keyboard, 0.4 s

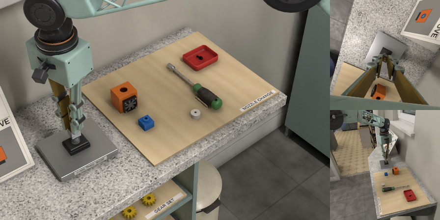R -231 946 930, 0 100 0, -82 0 57, 17. Base. Camera 1053, 0 70 72, 100 1 0

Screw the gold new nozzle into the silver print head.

> q33
